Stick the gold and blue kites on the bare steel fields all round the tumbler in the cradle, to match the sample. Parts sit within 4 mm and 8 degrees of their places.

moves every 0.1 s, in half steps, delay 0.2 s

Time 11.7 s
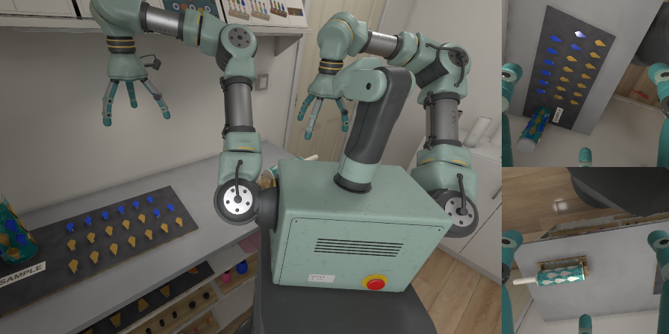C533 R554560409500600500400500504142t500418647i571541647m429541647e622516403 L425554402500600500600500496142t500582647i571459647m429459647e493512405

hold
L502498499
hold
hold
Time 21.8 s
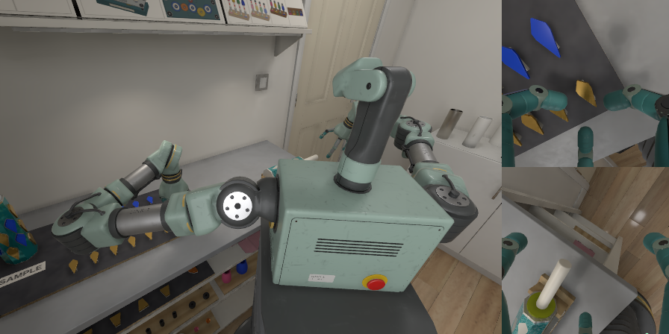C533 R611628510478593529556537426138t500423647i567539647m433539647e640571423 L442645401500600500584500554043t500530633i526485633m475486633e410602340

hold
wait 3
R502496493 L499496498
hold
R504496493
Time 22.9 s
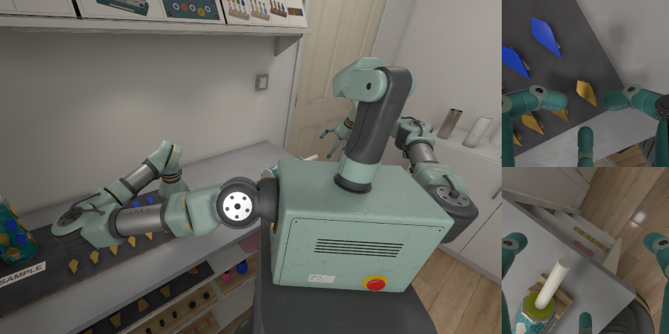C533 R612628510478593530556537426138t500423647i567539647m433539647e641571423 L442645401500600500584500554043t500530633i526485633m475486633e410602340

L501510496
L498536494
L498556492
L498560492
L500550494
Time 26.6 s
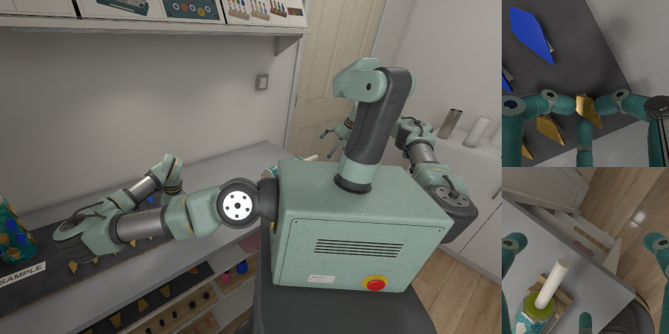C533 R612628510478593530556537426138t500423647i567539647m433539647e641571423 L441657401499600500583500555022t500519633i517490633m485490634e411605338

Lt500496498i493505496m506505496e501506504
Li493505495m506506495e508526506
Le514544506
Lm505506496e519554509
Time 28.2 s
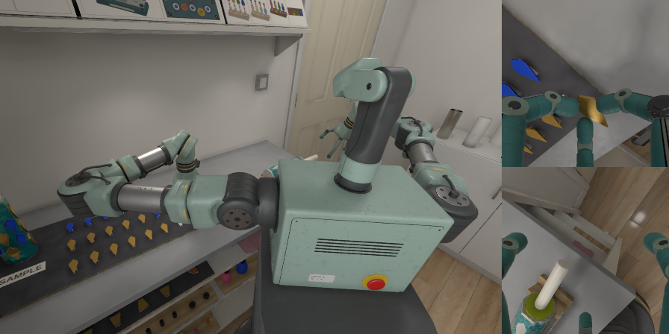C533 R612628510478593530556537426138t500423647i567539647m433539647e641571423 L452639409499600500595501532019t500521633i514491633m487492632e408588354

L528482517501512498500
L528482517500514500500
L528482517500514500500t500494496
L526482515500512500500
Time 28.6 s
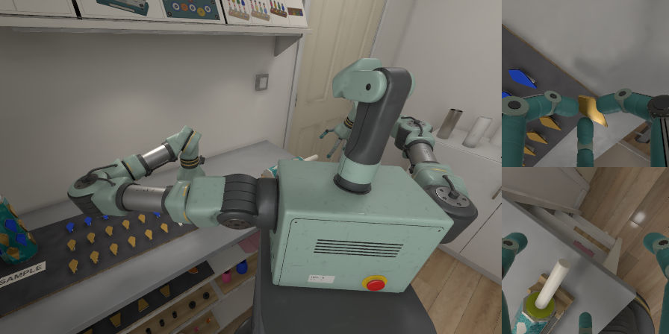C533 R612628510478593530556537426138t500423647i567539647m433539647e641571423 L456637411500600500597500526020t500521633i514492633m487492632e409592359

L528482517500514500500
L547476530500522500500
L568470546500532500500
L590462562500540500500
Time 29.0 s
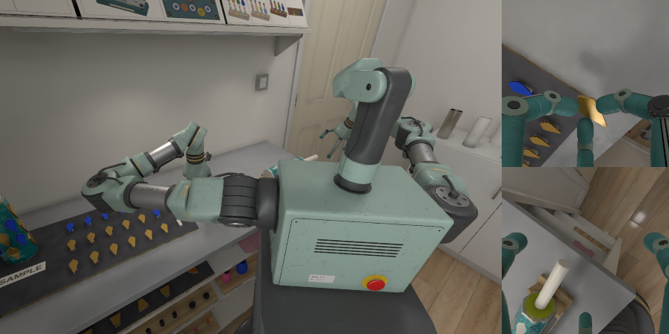C533 R612628510478593530556537426138t500423647i567539647m433539647e641571423 L460634414500600500598500518020t500521633i514491633m486492633e412596367

L613460576500550500500e572484647
L629460588502558499500e587458653
L640462597502564499500e596438649
L645466600502566499500e608428641
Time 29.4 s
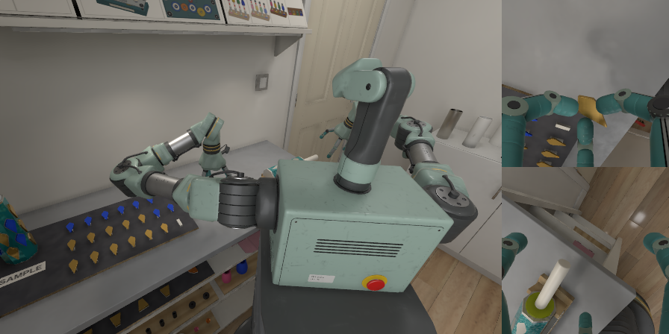C533 R612628510478593530556537426138t500423647i567539647m433539647e641571423 L475629425500600499600500495020t500521632i514491633m486492633e419597385

L648472601502566499500i497505497m502504498e619436629
L648478601502566499500t500494496i497506497e632452619
L649486603502566499500t500493496i496506497m503504498
L649492603502566499500
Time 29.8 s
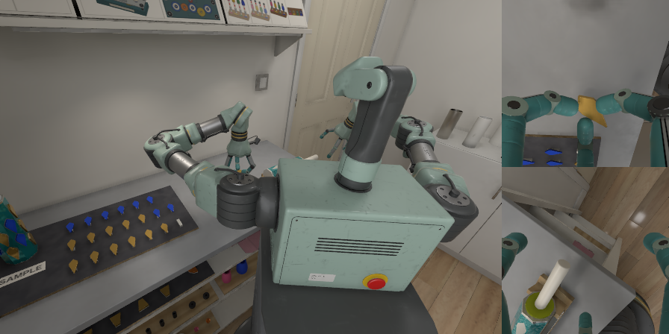C533 R612628510478593530556537426138t500423647i567539647m433539647e641571423 L498624442500600499591500459020t500521632i514491633m486492633e435587409

L649500603502566499500
L645508600502566499500m502504498
L629522588504560499500
L606534572503552497500e624510537
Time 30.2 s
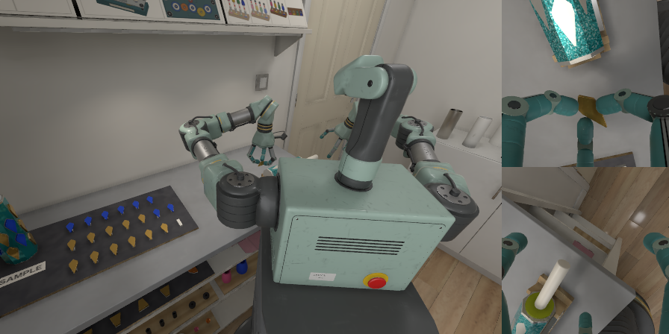C533 R612628510478593530556537426138t500423647i567539647m433539647e641570423 L522624459499600499570500429020t500521632i514491633m486492633e458580425

L568530546501536498500
hold
L511506507
hold
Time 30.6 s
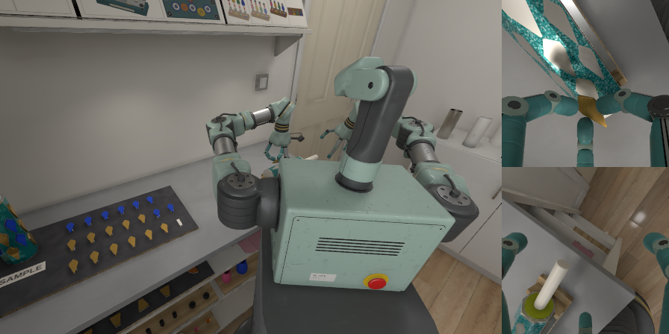C533 R612628510478593530556537426138t500423647i567539647m433539647e641571423 L538628471499600499549500413020t500521632i514491633m486492633e479579432

hold
L499498498502500499500
L499510496502498499500
L498530492502496499500
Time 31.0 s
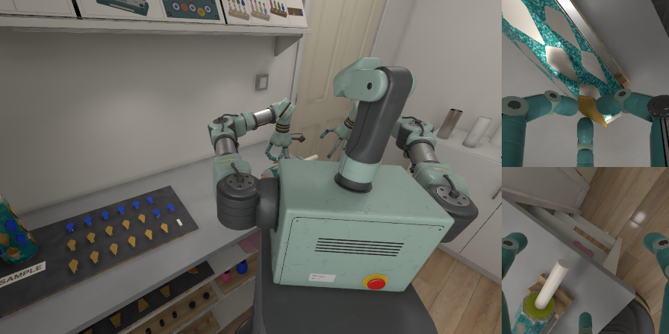C533 R612628510478593530556537426138t500423647i567539647m433539647e641571423 L539629471500600500547500412020t500521632i514491633m486492633e481580433

L497544490
L498542492
L498528494
L499514496
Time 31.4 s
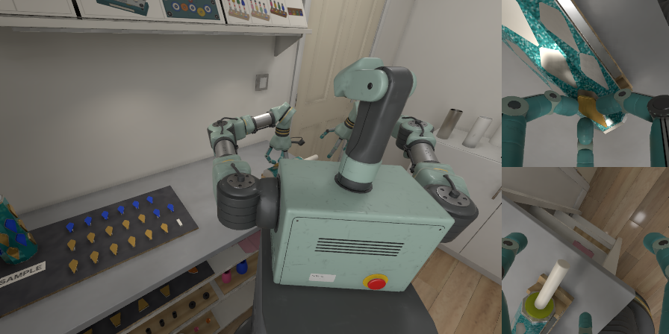C533 R612628510478593530556537426138t500423647i567539647m433539647e641571423 L539634471500600500548500412020t500521632i514491633m486492633e480583432

hold
hold
hold
Lt500495497i497505497m501504498
L497502497t500498499i499502499m501501499
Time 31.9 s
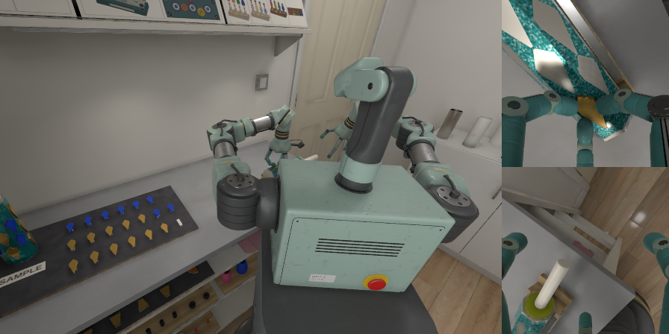C533 R612628510478593530556537426138t500423647i567539647m433539647e641571423 L539636470500600501548500413020t500521632i514491633m486492633e479585432

L497500497t500501500i501500500m499500500
L497496497t500502500i502499500m498499500
L498488499500498500500t500504500i503498500m497498500
L496478495t500505500i504497500m496497500
L483468486500494500500t500509501i510494500m490494500
L464464471500488500500t500505501i509496500
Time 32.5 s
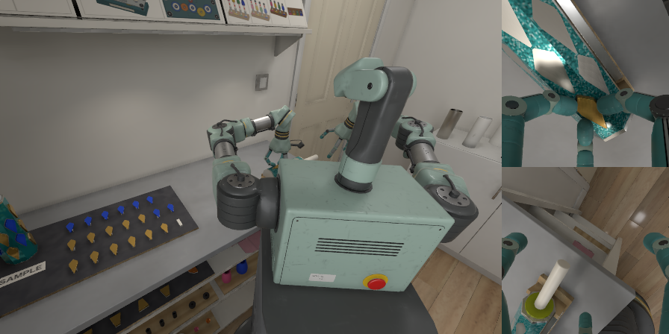C533 R612628510478593530556537426138t500423647i567539647m433539647e641571423 L539636470500600500549500413024t500523631i516490633m485491632e479584432

L430466450500476500500i506497500
L401472430500462500500m497499500e396508467
L377480412500452500500e372518451
L364488404500444500500e364528437
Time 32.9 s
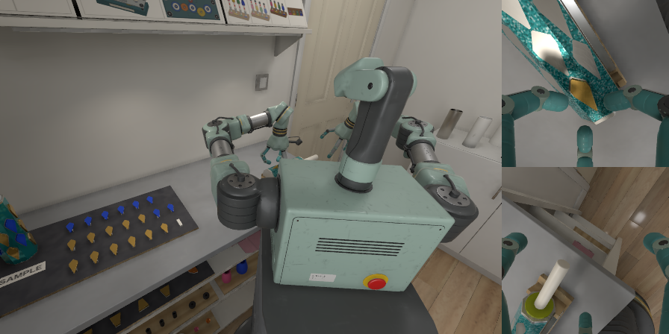C533 R612628510477593530556537426138t500423647i567539647m433539647e641571423 L534631467500600501554500416042t500530632i525486633m476485633e474582431

L358494399498442501500
L358500397498440501500
L357506395498440501500
L359510395498442501500
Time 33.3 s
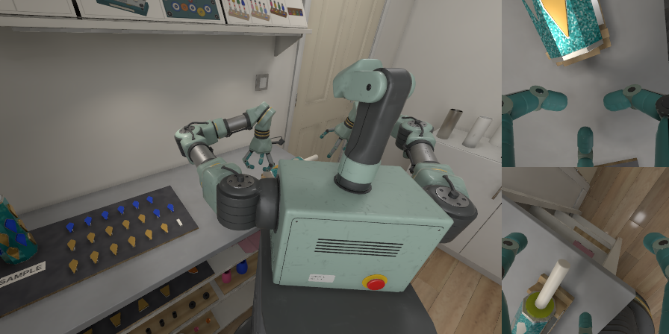C533 R612627510478593530556537426138t500423647i567539647m433539647e641571423 L513628453500600501575501434043t500530632i525485633m475485633e452585421

L360512396498442501500
L360514396498442501500
L358518399498440501500e392508345
L360520396498440501500e402496331
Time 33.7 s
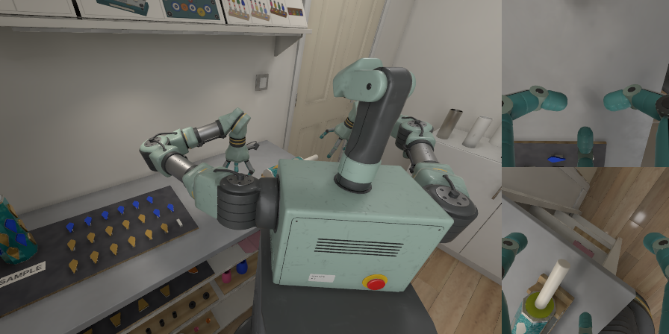C533 R612628510478593530556537426138t500423647i567539647m433539647e641571423 L491630436500600501593500462043t500530632i525485633m475485633e430588403

L360526398498442501500
L362528398498442501500
L365534399498442501500
L365540401501442502500
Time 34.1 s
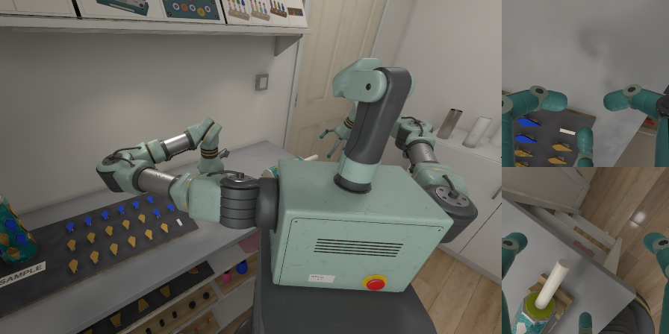C533 R612628510478593530556537426138t500423647i567539647m433539647e641571423 L468634420501600500600499495043t500530632i525485633m475485633e414588376

L368552402501442502500
L376562408501442502500
L399576424500446500500
L424580444500454500500
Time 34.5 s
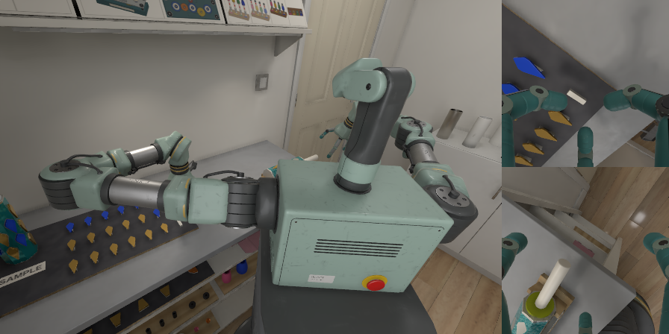C533 R612627510478593530556537426138t500423647i567539647m433539647e641571423 L445641404500600500596500527043t500530632i525485633m475485633e407574345

L456560465500470500500e502498479
L478534482
hold
hold
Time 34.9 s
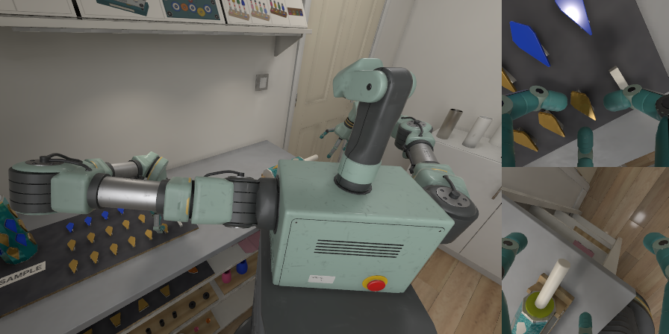C533 R612628510478593530556537426138t500423647i567539647m433539647e641571423 L431653394501600500585500552043t500530632i525485633m475485633e408566333

hold
hold
hold
hold
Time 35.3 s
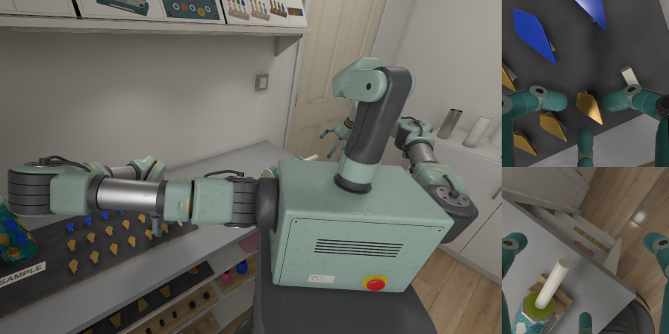C533 R612628510478593530556537426138t500423647i567539647m433539647e641571423 L430655393500600500584500554043t500530632i525485633m475485633e408566332

L504496499
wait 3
L502504499t500495500i496502500m504502500
L502510499t500494500i496503500
Li496503500m504503500
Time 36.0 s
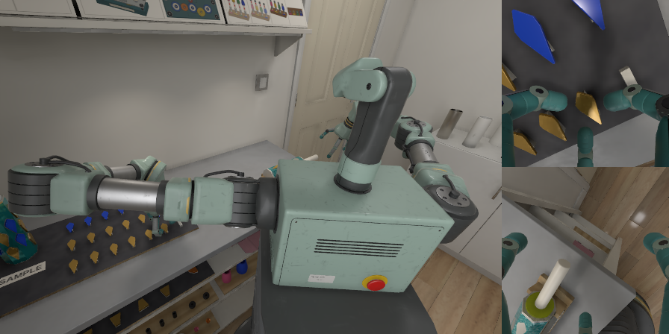C533 R612628510478593530556537426138t500423647i567539647m433539647e641571423 L431655393500600500584500554043t500530632i525485633m475485633e408566333

Lt500497500i495503500m504503500
Lt500498500i495503500m504503500
Lt500498500i495503500m504502500
Lt500497500i495503500m505502500
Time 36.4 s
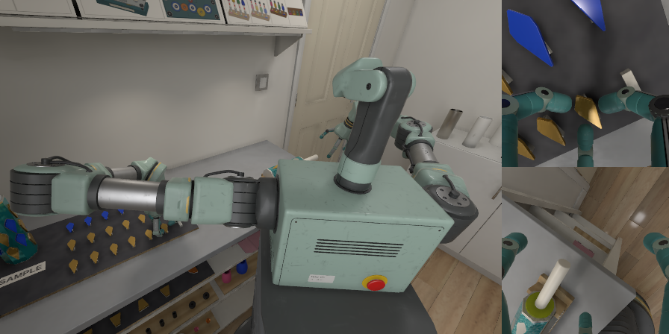C533 R612628510478593530556537426138t500423647i567539647m433539647e641571423 L431657393500600500584500554032t500524632i521488633m479488633e408567333

Lt500497500i495503500m504502500
Lt500496500i500500499m501500500
Lt500496501i500500499m499500500
Lt500496500
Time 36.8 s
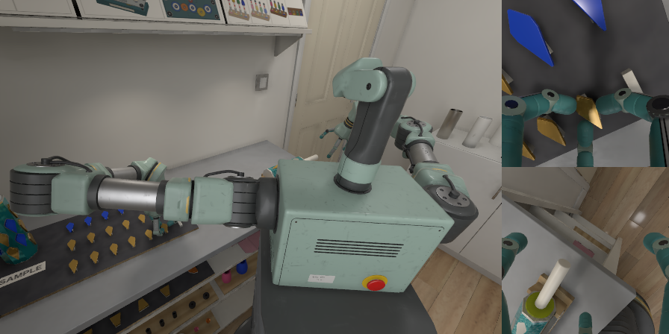C533 R612628510478593530556537426138t500423647i567539647m433539647e641571423 L430657393500600500584500554023t500521632i516491634m484490633e408567333

Lt500500499i496502498m503502498
Lt500499498i493504496m507505496
Lt500497497i491506495m509506495
hold
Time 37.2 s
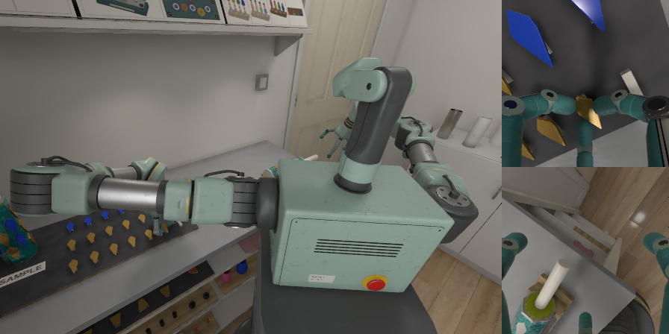C533 R612628510478593530556537426138t500423647i567539647m433539647e641571423 L431656393500600500584500554023t500518633i517490633m483489633e408567333

Lm506505496
L507484502501502502500m505505496
L512462505502506501500i493505495
L529436518502516501500i495505496m503505497
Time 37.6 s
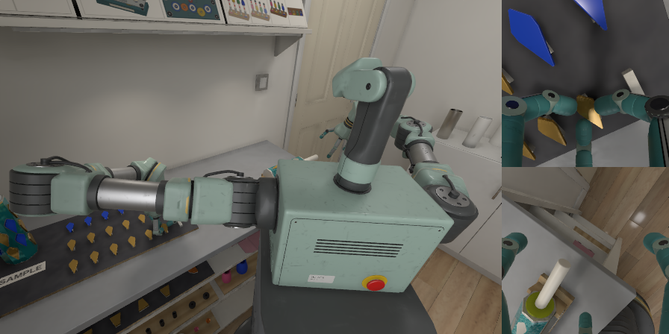C533 R612628510478593530556537426138t500423647i567539647m433539647e641571423 L430657393500600500584500554021t500519632i516490633m486490632e408567333

L555414537500530500500
L587408559500542500500
L611412575500548500500
L627424587500552500500t500494496i497505497m502504498
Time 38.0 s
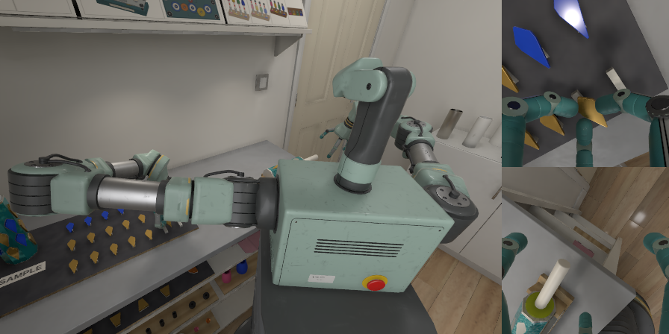C533 R612628510478593530556537426138t500423647i567539647m433539647e641571423 L434649396500600501588500547020t500520633i514491632m487491632e408567334

L635436593500552500500
L642448595499554498500e546606706
L644454596499552498500e568578709
L647460597500554500500i498506498
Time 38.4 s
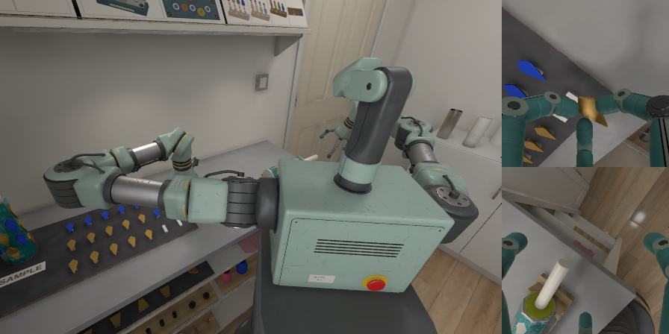C533 R612628510478593530556537426138t500423647i567539647m433539647e641571423 L452636409500600501598500521019t500521633i513491632m487491632e408580355

L647464597501554502500
L647468597501554502500
L645472598501554502500t500493495m501504499e616476655
L645478598500554500500
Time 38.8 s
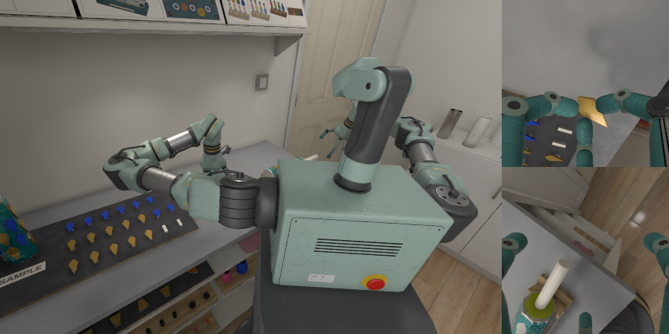C533 R612628510478593530556537426138t500423647i567539647m433539647e641571423 L475630426500600500600500491020t500521633i514491632m487491632e419590388

L645482600500552500500
L647486599502552499500
L647488599502554499500
L645492600502554499500
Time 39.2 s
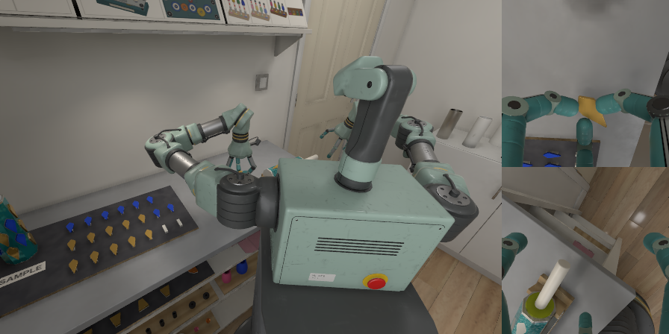C533 R612628510478593530556537426138t500423647i567539647m433539647e641570423 L499626443500600499592500462020t500521633i514492633m487491632e439586412

L645496600502554499500m500505499e654478572
L643502599502554499500e661482562
L645508598502554499500
L635518593501550498500
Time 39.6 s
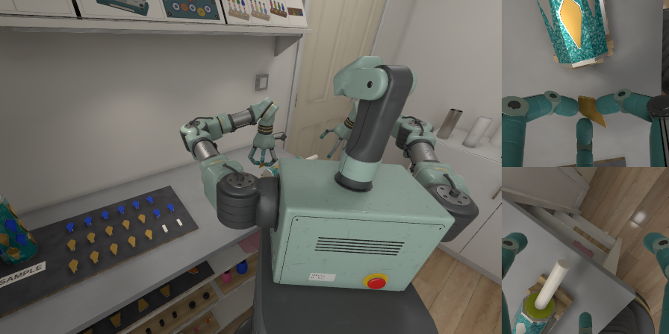C533 R612628510478593530556537426138t500423647i567539647m433539647e641570423 L522625459499600499577500436020t500521633i514491633m486491632e462580427

L617530581501546498500
L583532558503534497500
L547522532504522499500
hold
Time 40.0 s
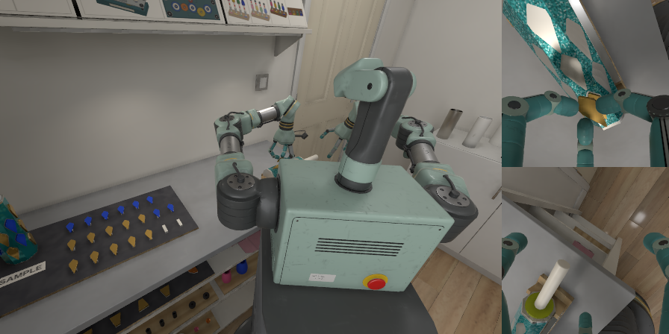C533 R612628510478593530556537426138t500423647i567539647m433539647e641571423 L545628475499600499556499417020t500521633i514492633m486492633e488578434

L503502503
hold
hold
hold
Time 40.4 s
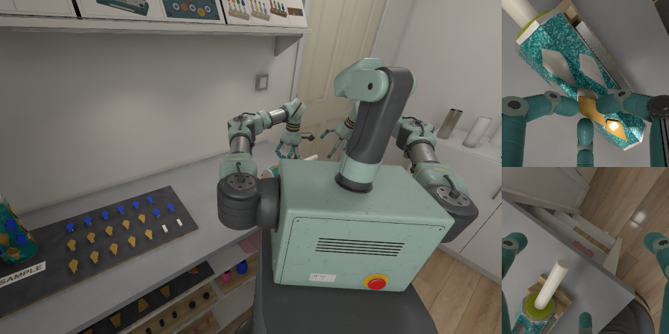C533 R612628510478593530556537426138t500423647i567539647m433539647e641571423 L551631479499600500547500412020t500521633i514491633m486492633e497578434

hold
L497498497
L494498495
L492498494
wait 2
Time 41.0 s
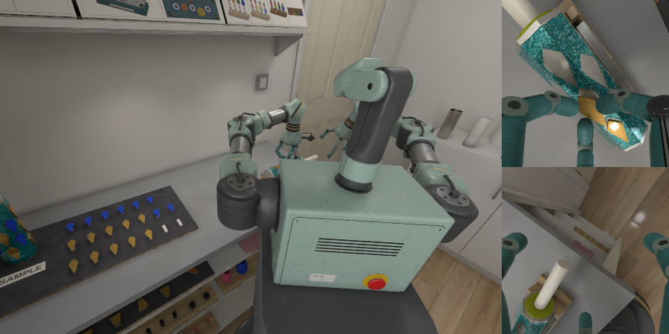C533 R612628510477593530556537426138t500423647i567539647m433539647e641571423 L551631480500600500547500412020t500521633i514491633m486492633e496578434

hold
hold
L499510498
L501522498499502498500
L501530498
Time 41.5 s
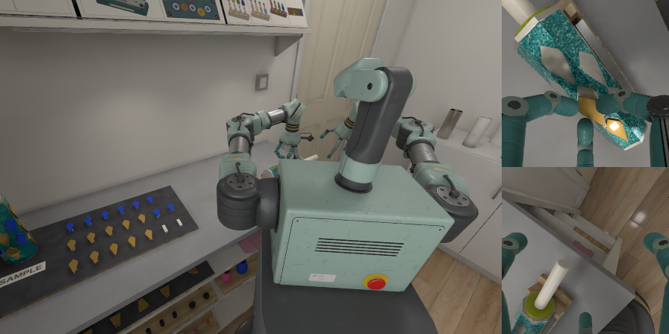C533 R612628510478593530556537426138t500423647i567539647m433539647e641571423 L550631479500600500547500412020t500521633i514491633m486492633e496578434

L501528498
L499520496500500500500
hold
hold
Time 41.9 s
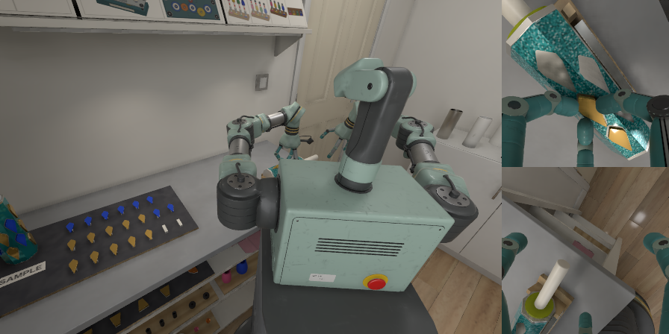C533 R612628510478593530556537426138t500423647i567539647m433539647e641571423 L551635479500600500547500412020t500521633i514491633m486492633e496581434

hold
L497504497t500495497i498504498m502504498
L497502497t500498499i499502499m501501499
L497500497t500501500i501500500m499500500
L497496497t500502500i502499500m498499500
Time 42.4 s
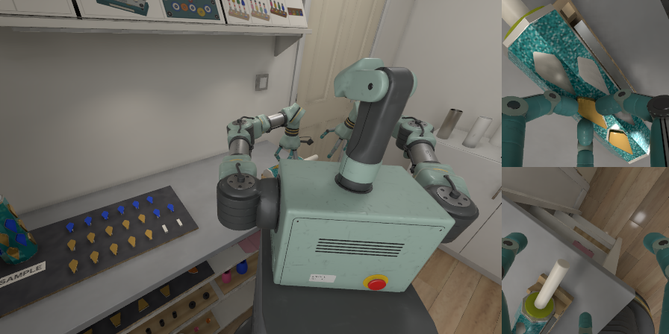C533 R612628510477593530556537426138t500423647i567539647m433539647e641571423 L551636479500600500547500412021t500520631i515491633m485491633e496582434

L497488497t500504500i503498500m497498500
L494478495t500505500i505497500m495497500
L483468486500496500500t500508501i510494500m491495500
Re489508505 L462464472500490500500t500505501e458494498
L430468450500478500500t500503501i506497500
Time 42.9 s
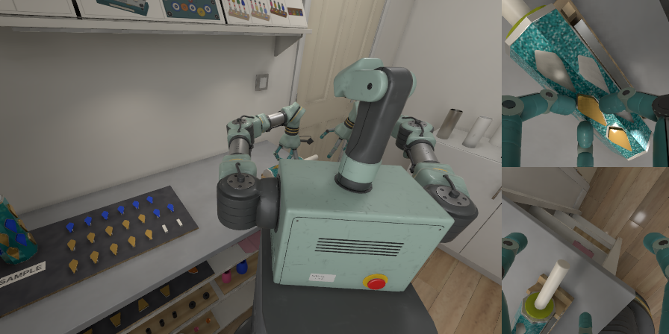C533 R612628510478593530556537426138t500423647i567539647m433539647e641571423 L550634479500600500547500412030t500525631i518489633m481489632e496581434

L399472428500468500500
L377480412500458500500
L363486402500454500500
L358492397500452500500e348526446
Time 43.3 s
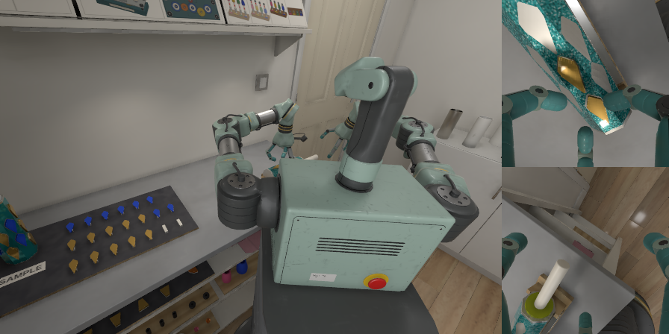C533 R612628510477593530556537426138t500423647i567539647m433539647e642571423 L539629471500600500557500418043t500529632i526485633m475486633e484580433

L357496395498450499500e352534434
L357502395498450499500
L358504397498450501500
L357506395498450501500
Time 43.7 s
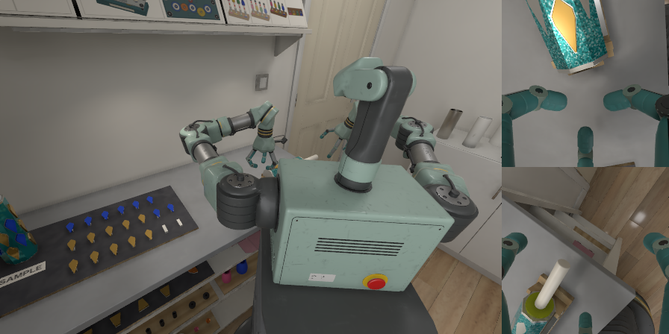C533 R612628510478593530556537426138t500423647i567539647m433539647e642571423 L517628455501600501577500436043t500529632i526485633m475485633e458583425

L357508395498450501500
L358510397498450501500
L358512397498450501500
L360514396498450501500
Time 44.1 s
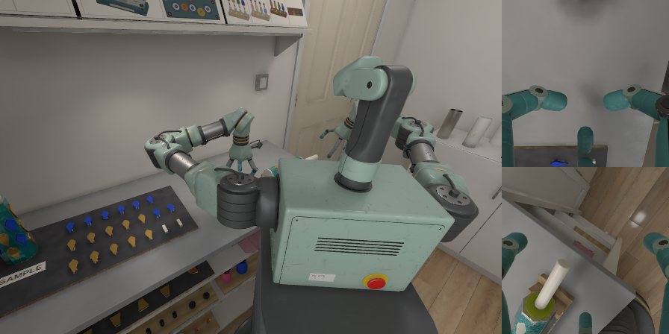C533 R612628510478593530556537426138t500423647i567539647m433539647e641571423 L494630439501600501592499460043t500529632i526485633m475485633e436587409

L360516396498450501500
L362518398499450502500
L362522398499450502500
L362524398499452502500
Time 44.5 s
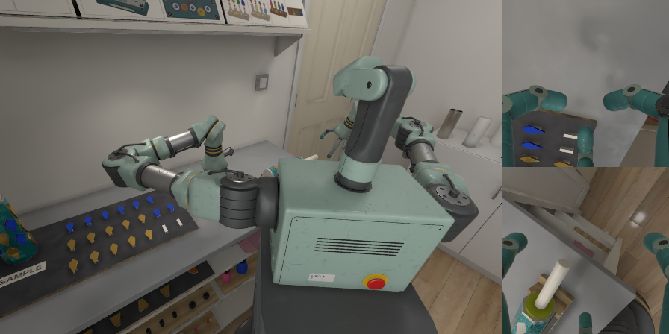C533 R612628510478593530556537426138t500423647i567539647m433539647e641571423 L471633422501600501599499487043t500529632i526485633m475485633e417587384

L363528400498452501500
L365532399500452500500
L365538401500450500500
L368548402501450502500e514434362
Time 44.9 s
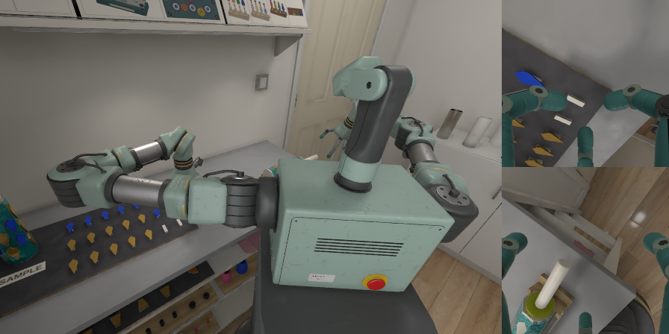C533 R612627510478593530556537426138t500423647i567539647m433539647e641571423 L448638406500600500599500515043t500529632i526485633m475485633e407578353

L373558407501450502500
L394570421501456502500
L421576438500462500500
L453558462500474500500
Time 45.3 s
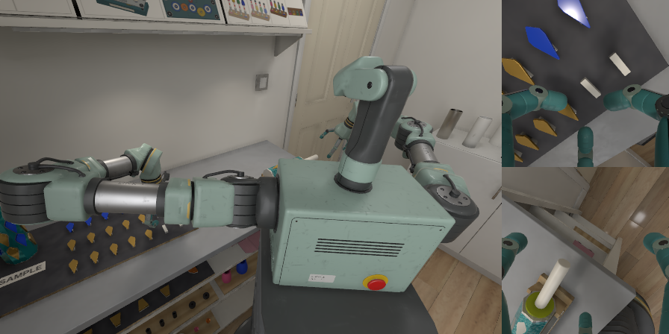C533 R612628510478593530556537426138t500423647i567539647m433539647e641571423 L427646391500600500591500541043t500529632i526485633m475485633e409566328

hold
hold
hold
L501498498501500502500
